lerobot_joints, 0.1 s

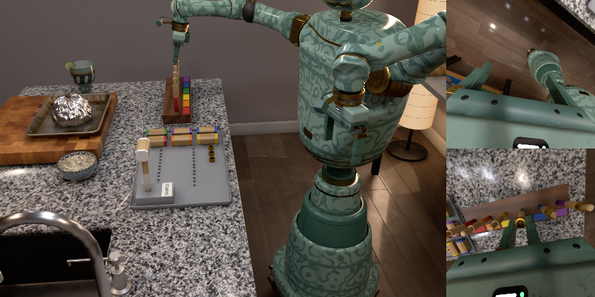R joints 103 80 -90 83 120 -105 52, 461 -567 197, 19 -6 -98, -27 -96 0, 20. L joints 18 135 -13 127 153 -82 41, 297 402 273, 0 0 -100, 0 -100 0, 110. Torso joints 384. Base. Camera 869 1189 837, -28 -81 -52, -94 34 -2
{"right_j1.pos": 102.5, "right_j2.pos": 79.9, "right_j3.pos": -89.8, "right_j4.pos": 83.4, "right_j5.pos": 119.7, "right_j6.pos": -105.2, "right_j7.pos": 52.5, "right_grip.pos": 18, "left_j1.pos": 18.3, "left_j2.pos": 135.3, "left_j3.pos": -13.4, "left_j4.pos": 126.8, "left_j5.pos": 152.9, "left_j6.pos": -81.7, "left_j7.pos": 41.4, "left_grip.pos": 100, "t1.pos": 384.3, "forward.pos": 0.0, "left.pos": 0.0, "turn_left.pos": 0.0}

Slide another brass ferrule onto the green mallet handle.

{"right_j1.pos": 102.1, "right_j2.pos": 79.9, "right_j3.pos": -89.9, "right_j4.pos": 83.5, "right_j5.pos": 119.3, "right_j6.pos": -104.5, "right_j7.pos": 52.2, "right_grip.pos": 0, "left_j1.pos": 18.3, "left_j2.pos": 135.3, "left_j3.pos": -13.4, "left_j4.pos": 126.8, "left_j5.pos": 152.9, "left_j6.pos": -81.6, "left_j7.pos": 41.4, "left_grip.pos": 100, "t1.pos": 384.3, "forward.pos": 0.0, "left.pos": -0.1, "turn_left.pos": 0.0}
